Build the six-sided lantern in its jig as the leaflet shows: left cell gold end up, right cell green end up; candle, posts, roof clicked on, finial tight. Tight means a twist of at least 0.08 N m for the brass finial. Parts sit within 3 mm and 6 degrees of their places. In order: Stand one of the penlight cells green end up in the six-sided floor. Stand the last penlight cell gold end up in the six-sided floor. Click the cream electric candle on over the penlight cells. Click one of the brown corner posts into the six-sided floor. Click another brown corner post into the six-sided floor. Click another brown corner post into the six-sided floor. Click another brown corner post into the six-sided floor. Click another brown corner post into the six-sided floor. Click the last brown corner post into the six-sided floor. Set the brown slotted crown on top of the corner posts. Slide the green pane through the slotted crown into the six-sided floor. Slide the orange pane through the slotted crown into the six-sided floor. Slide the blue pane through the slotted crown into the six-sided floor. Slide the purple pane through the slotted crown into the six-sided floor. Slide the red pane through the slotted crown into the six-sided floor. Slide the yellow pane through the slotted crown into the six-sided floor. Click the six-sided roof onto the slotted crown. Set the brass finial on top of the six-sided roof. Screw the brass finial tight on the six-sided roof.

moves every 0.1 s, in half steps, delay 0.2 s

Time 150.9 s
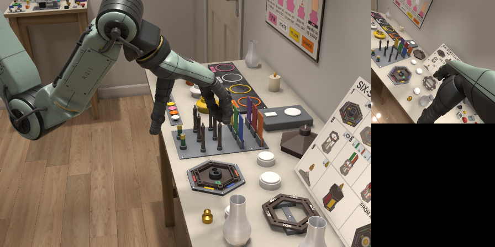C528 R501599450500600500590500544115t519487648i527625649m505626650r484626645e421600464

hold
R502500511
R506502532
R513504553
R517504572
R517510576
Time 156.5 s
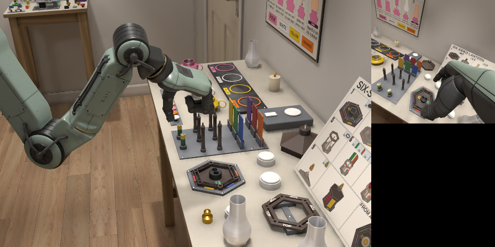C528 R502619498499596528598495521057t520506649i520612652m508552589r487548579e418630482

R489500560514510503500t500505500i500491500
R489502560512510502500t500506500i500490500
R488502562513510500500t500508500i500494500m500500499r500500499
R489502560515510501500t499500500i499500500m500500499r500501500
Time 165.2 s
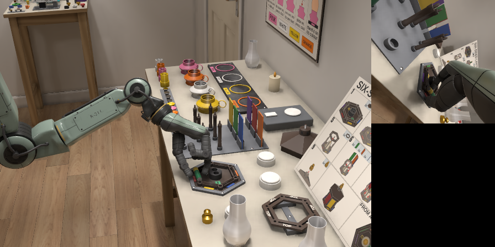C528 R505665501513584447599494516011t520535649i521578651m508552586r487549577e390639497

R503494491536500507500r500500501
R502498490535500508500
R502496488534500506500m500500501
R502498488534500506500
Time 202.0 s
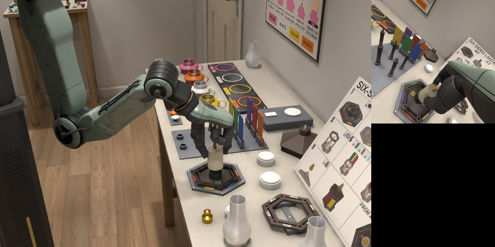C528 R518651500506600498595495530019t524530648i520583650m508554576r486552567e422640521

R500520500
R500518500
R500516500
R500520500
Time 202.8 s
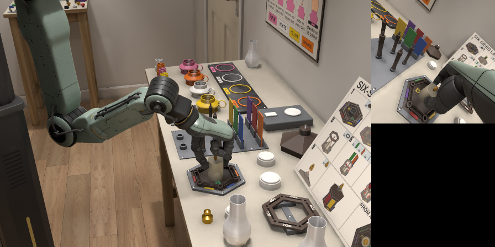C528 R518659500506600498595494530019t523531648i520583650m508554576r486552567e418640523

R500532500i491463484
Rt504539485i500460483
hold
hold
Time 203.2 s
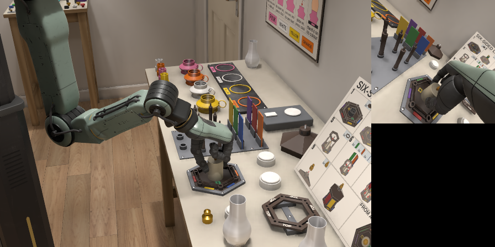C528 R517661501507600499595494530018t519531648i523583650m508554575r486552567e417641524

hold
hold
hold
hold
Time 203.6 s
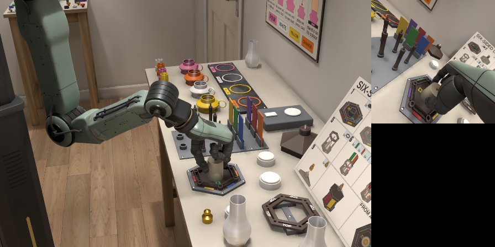C528 R517661501507600499595494530018t520531648i525583650m508554575r486552567e417641524

R503512491
R503502491t502530490i501469489
R503502491t501511498i500489498
Rt500500499i500501500
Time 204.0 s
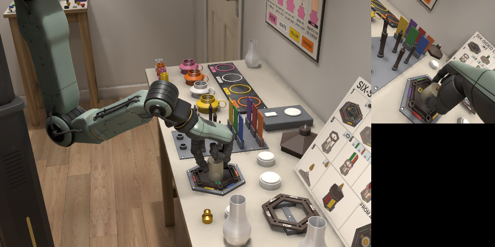C528 R517661501506600499595494530018t520531648i525583650m508554575r486552567e417641524

Rt500500499
Rt499500500
Rt499499500i500499500
Rt499498500i500501500
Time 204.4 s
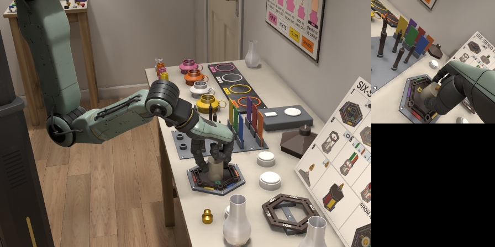C528 R517661500506600498595495530021t521529648i525586650m508554575r486552567e417641523

Rt499492500i499506500m500499504r500498503
Rt499489501i498510500m500498508r500497507
Rt499492501i495508500m500498509r500497508
R500496500t500497501i496503500m500499508r500498507
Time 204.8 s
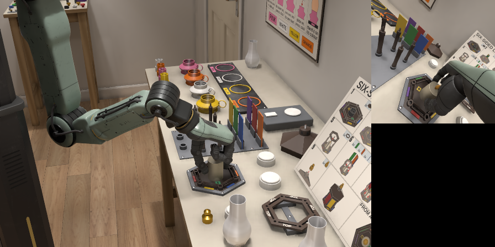C528 R518661500506600498595495530026t520526648i525588650m508554576r486552568e417641523

R499478502i497499499m500501506r500500505
R500454500i499498500m500501504r500500504
R500432500
R501420503m500500501
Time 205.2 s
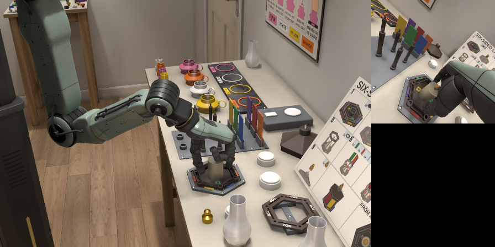C528 R518659500506600498595495530036t520518649i520595650m508552587r487548577e418641523

R507410511500496500500
R513406522500494500500
R524416540499494502500
R534430559501494503500
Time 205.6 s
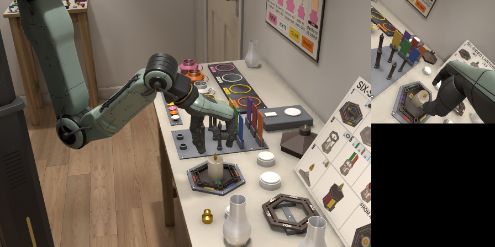C528 R518642501506600498595494531036t520518649i520594650m508552589r487548580e427640519

R543448575502494501500
R547464583
R548472585500496500500
R548474585500494500500
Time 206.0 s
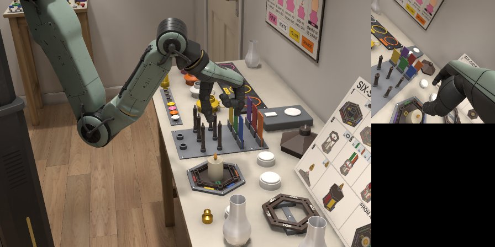C528 R525626513506600498594495535035t520518649i520594650m508552589r487548580e442636516

R550474584503494499500
R549476582503496499500
R542484573501496498500
R535496562501494498500
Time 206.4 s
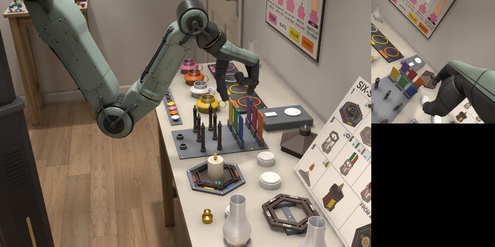C528 R536620532505600498592496538035t520518649i520594650m508552589r487548580e454632522

R522518540
R512536519501498498500
R504528508
hold
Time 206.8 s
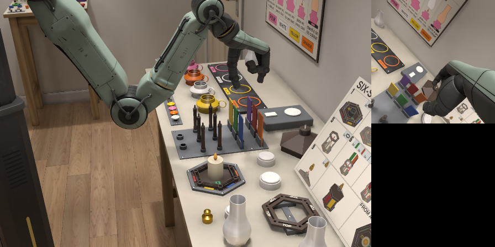C528 R544620545505600498591496541035t520518649i520594650m508552589r487548580e460630527

hold
hold
R498492499e501492498
R498476499e501476498
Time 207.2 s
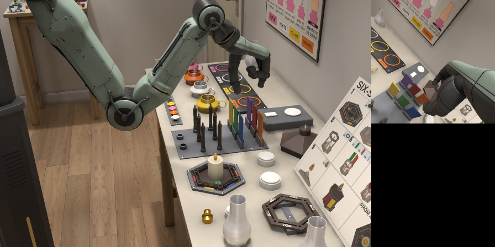C528 R544623546506600498591495541035t520518649i520594650m508552589r487548580e457631527

R500462500e503462499
R500452500e506456500
R500450500e509456499
R500456500e504458499
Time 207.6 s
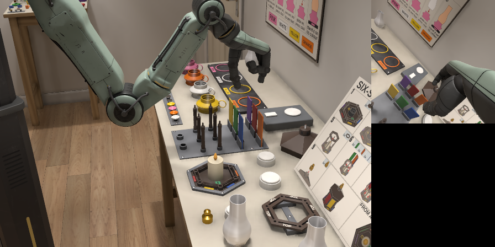C528 R544618546506600498591495541035t520518649i520594650m508552589r487548580e458626527

R500462500e500460500
R500462500e500460500
R500462500e500460500
R500462500e498460499
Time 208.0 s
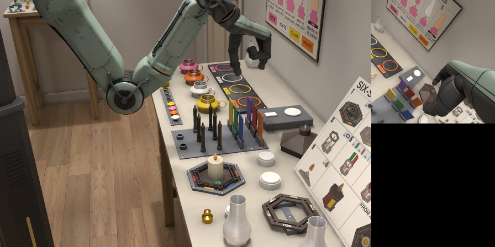C528 R544608546506600498591495541035t520518649i520594650m508552589r487548580e459617527

R500466500e496460499
R500474500e492464499
R500488500e494480500
hold
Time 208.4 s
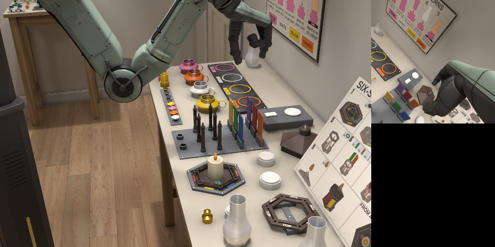C528 R544600546506600498591495541035t520518649i520594650m508552589r487548580e458608527

hold
R500498500
hold
hold
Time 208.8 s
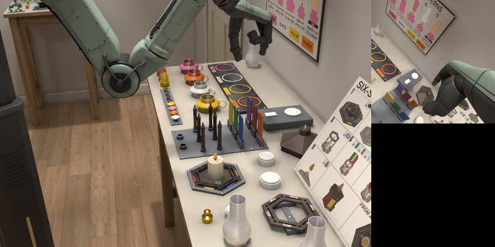C528 R544599546506600498591495541035t520518649i520594650m508552589r487548580e457606527

B496500493
B490500481
B483501466
R496496492 B477501455
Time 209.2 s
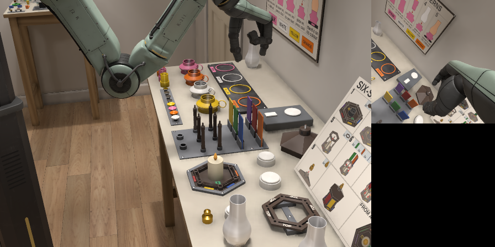C528 R544599544506600498591495540035t520518649i520594650m508552589r487548580e457606527

B473501448
R497498497 B471501445
B472502445
B475501451
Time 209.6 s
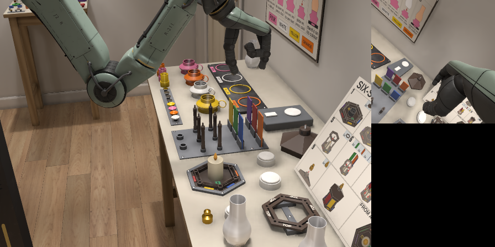C528 R539598516506600498596495527035t520518649i520594650m508552589r487548580e451606513

B480501462
B486501474
B493500487
R504502506
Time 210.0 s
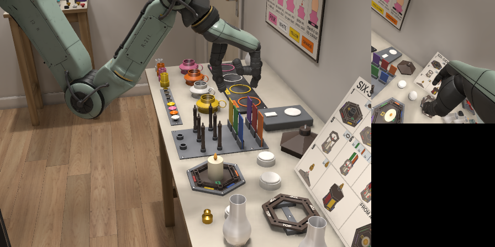C528 R530598490506600497599495514035t520518649i520594650m508552589r487548580e442606498

R504502506
hold
hold
hold
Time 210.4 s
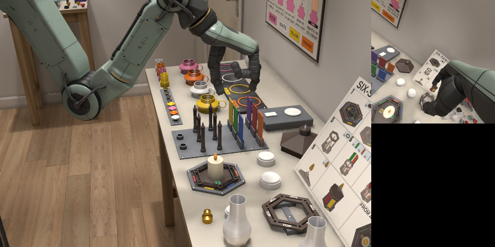C528 R530599489505600497599495512035t520518649i520594650m508552589r487548580e441606496

R490516522500494500500i500499500
R480536548500486500500t500506499i501493499r500500499
R474550565502480501500t500501500i500498500r500500501
R470556572503478499500t500504500i500496500r500500501
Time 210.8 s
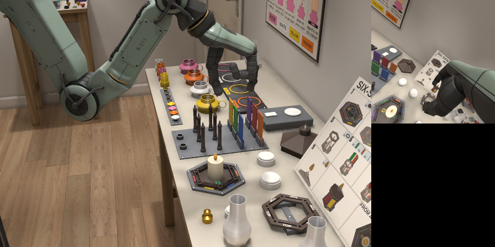C528 R528601492505600497599495516035t520518649i520593650m508552589r487548580e439607497

R466558575503478499500t499504500i499497500
R467558573503478499500i500495500
R469558574503478499500t500504500i500495500r500500499
R468558576504478501500t500504500i500495500
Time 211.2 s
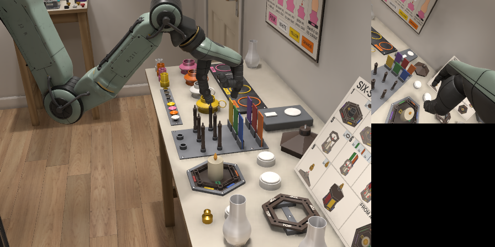C528 R521613508506600499595494532027t519524649i520588650m508552589r487548580e427612503

R468558576504478501500t500504500i500495500
R470560572503478499500t500504500i500495500
R474566561503476499500t500504500i500496500
R479570546503478499500t500504500i500496500
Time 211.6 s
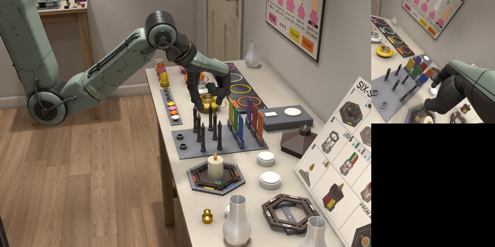C528 R514626525506600501588494547020t519528649i520582650m508552589r487548579e414615507

R489566526503484499500t500505500
R497560509502490501500t500506498i501492498
R500552500t500501500i500499500
R501544498t500500501i500501500
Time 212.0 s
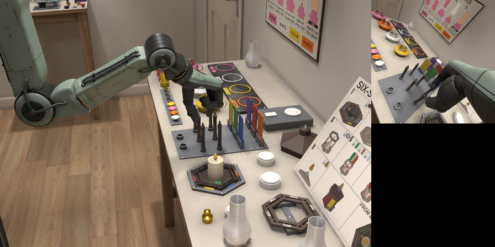C528 R511639533506600503581493559014t520532649i520578650m508552589r487548579e406616508

R500524500t500499501
R500506500
R500500500
hold
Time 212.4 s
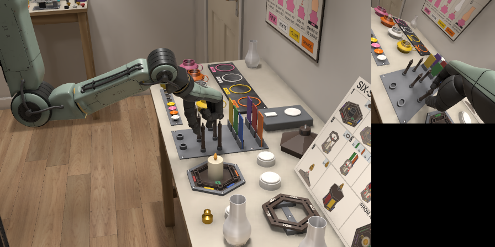C528 R511649533506600504580493560011t520534649i521577650m508552589r487548579e403616508

hold
Rt500504500i500497500
Rt500506500i500496500
hold
Rt500505500i501496500
Rt500505500i501496500
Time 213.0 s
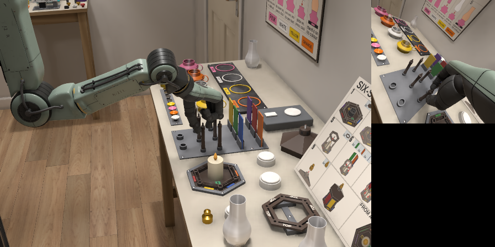C528 R511649533506600504580493560005t520539649i521574650m508552589r487548579e403616508

R498500499i501496500
Ri500498500
Rt500503499i500497499
Rt501507497i501493497m500500497r500500497
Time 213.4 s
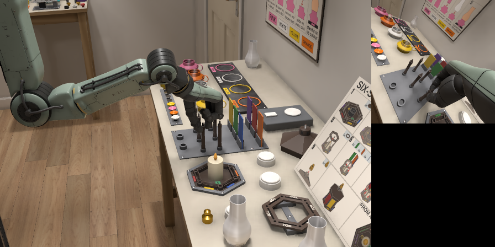C528 R510649533506600504580493560000t520543649i522571650m508552589r487548579e403616508

Rt501509497i501492497m500500496r500500496
R500488500i501492497
R500466500i501492498m500500496r500500497
R500442489500506500500t500509498m500500496r500500497
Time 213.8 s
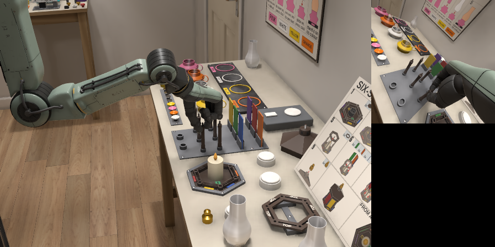C528 R510648533506600504580493560000t520544648i522570649m508553586r487548576e403616508

R498426471500512500500m500500496r500500497
R493436444500516500500t501510497i502491497m500500496r500501497
R490464416502516501500m500500496r500501497
R488486398502516501500r500501497
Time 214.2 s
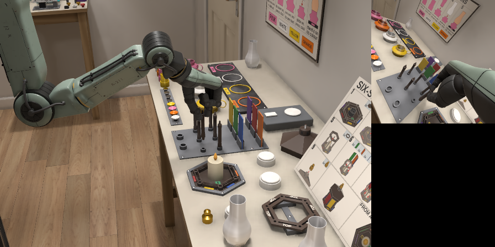C528 R510635529507600503583493555000t519544649i521570650m508553582r487549573e405616508

R488498392499516502500i501491497m500500497r500501497
R489502390497516501500
R488502392497516501500m500501498r500501498
R488516398499516502500
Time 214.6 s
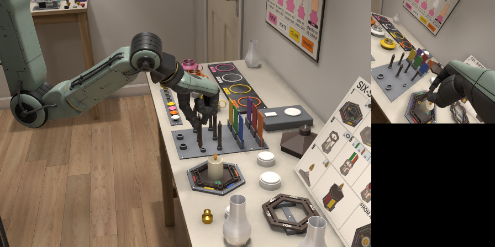C528 R508632507507600504589492544000t519544649i522570650m508553577r487550569e404616506

R490540411499518502500
R493554438497516501500
R496556471498510499500
R498544493498506499500
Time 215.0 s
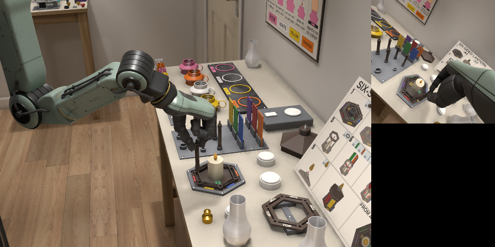C528 R505637486507600503594493533000t519544649i522570650m508554576r487551567e404616505

hold
R500504500
hold
hold
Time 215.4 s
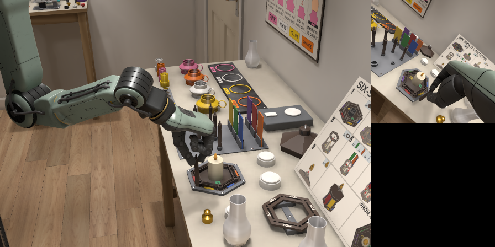C528 R505644484507600502595493529000t519544648i522570650m508554576r487551567e401616506

hold
hold
hold
R503500514
R506500530
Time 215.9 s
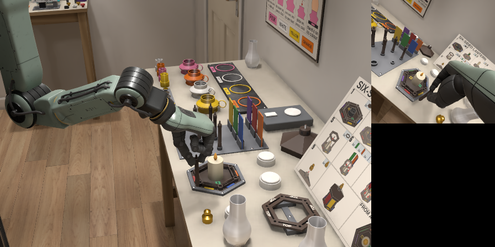C528 R505644484507600502595493529000t519544649i522570650m508554576r487551567e401616506

R507502532
R507502528498500499500
R505504517
R501506504
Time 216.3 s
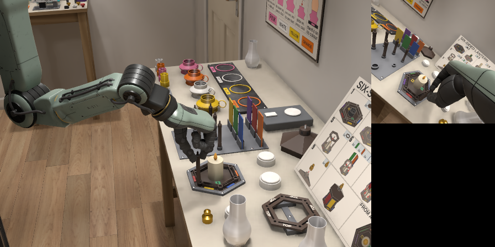C528 R506645489507600502595493529000t519544649i522570650m508554576r487551567e400616507

R498508499
R500508500
R500508500
R500506500
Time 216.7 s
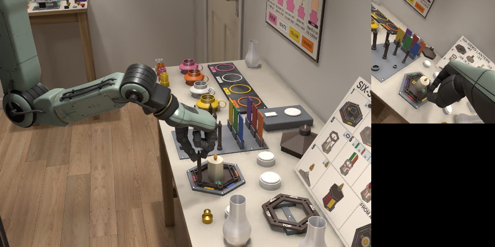C528 R507646491507600501595493529000t519544648i522570650m508554576r487551567e399616507

R500506500t503509497r500501500
hold
hold
R497496497t503514496i502487496
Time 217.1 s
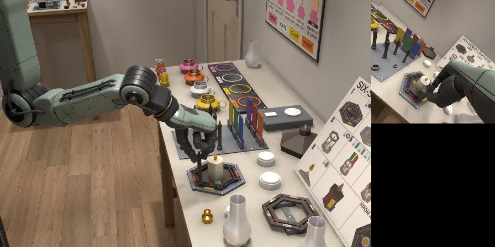C528 R507647491508600501595492529000t520545648i522570650m508554576r487551567e399616507

R492488493t502515495i502485495
R478488484
R466494475
R463496472
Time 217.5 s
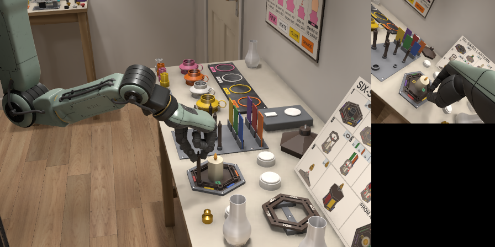C528 R506646490507600501595493529000t520545648i522570650m508554576r486552567e399616507

R469496474
R484498486
R495502496
hold
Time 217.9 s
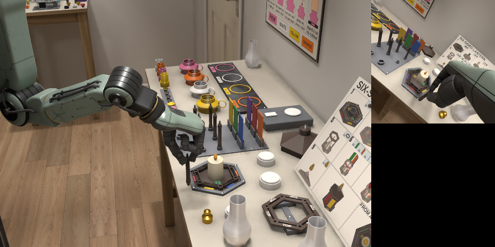C528 R499644484508600501595492529000t520545648i521570650m508554576r486552567e395616509

R500500500
hold
hold
hold
R518500515
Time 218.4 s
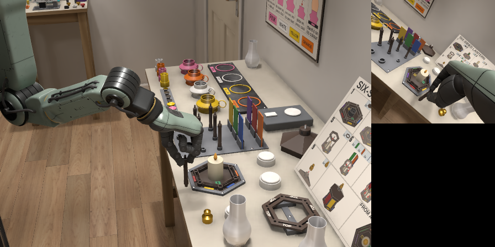C528 R498644484507600501595493529000t520545648i521570650m508554576r486552567e395616509

R536500530
R542502532501500498500
R535502527
R518504515
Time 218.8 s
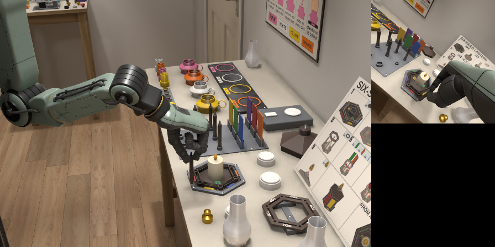C528 R503645488507600501595493529000t520545648i521570650m508554576r486552567e397616508

R504506506
R499506502
R500506500501500498500
R500508500
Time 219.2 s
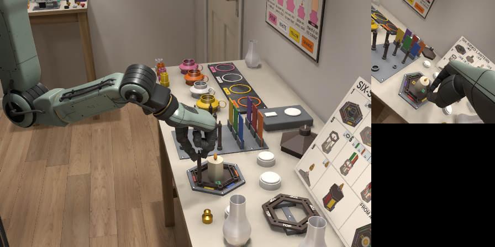C528 R507646491508600502595492529000t520545648i521570650m508554576r486552567e399616507

R500508500
hold
hold
hold
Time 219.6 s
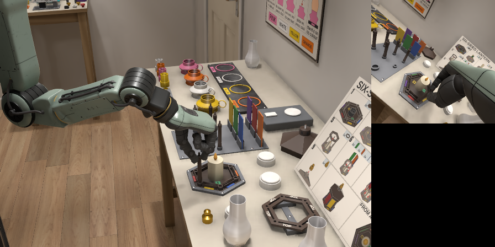C528 R507647491508600502595491529000t520545648i521570650m508554576r486552567e398616508

R500504500
R500506500t501510497i501490497
R500504500t500503499i500497499
R500502500t500499500i500501500
R500502500
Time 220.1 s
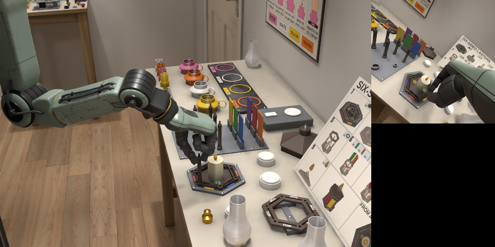C528 R507648491508600502595491529000t520545648i521570650m508554576r486552567e398616508

Rt500499500
Ri500501500
R500498500t500497500i499503500
R499486502
R501474503t500501500i500499500m500499514r500497512
Rt500505500i501496500
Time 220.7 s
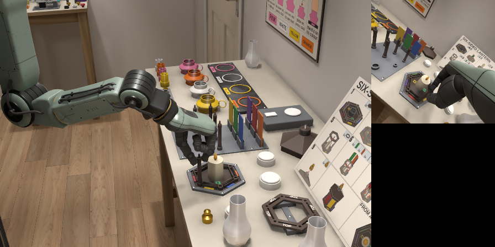C528 R507648491508600502595491529002t520542649i521573650m508554576r486552567e398616508

Rr500498510
Rt500504500i501495500
Rt500504500i500496500
Rt500504500i500496500
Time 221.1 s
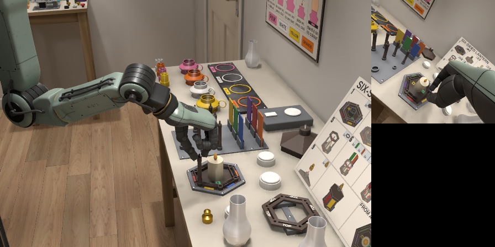C528 R507645491509600502595491529000t520544649i522571650m508553589r487549579e399616508

Rt499500500i500499500
R500506500t500504498i501495498m500500499r500500499
R500512500t501508497i502491497m500499496r500500496
R500516500t502511496i502489496
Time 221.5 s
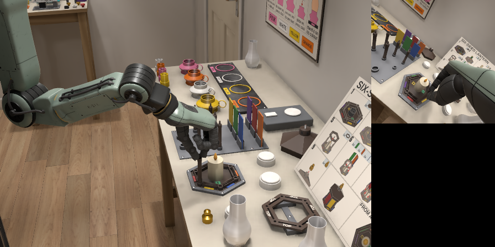C528 R507645491509600502595491529000t520547649i522568651m508553590r487548580e399616508

R500520500t501510497m500500496r500500496
R497524501m500500496r500500497
R497530501m500500496r500500497
Rm500500496r500501497
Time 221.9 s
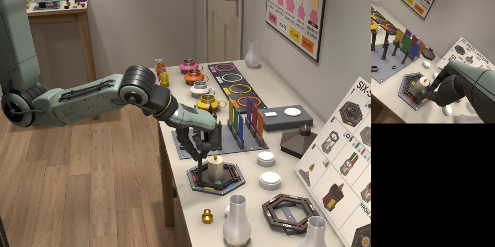C528 R507646491510600502595490529000t519548648i522567650m508552586r487549576e398616508

Rt501507498i501491497m500500496r500501497
Rt501504499i500495498r500501497
hold
Rm500501501r500500501
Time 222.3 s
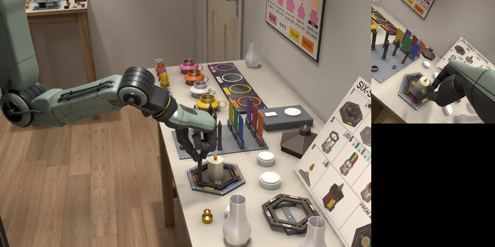C528 R507646491510599502595490529000t519548648i522567650m508552581r487549572e398616508

hold
R500524500t501503499i501495499m500500501
R500514500t500501500i500498500m500499500r500500499
R502502501t500499500i500500499m500499499
R502500501i500501500
R500500500t500499500
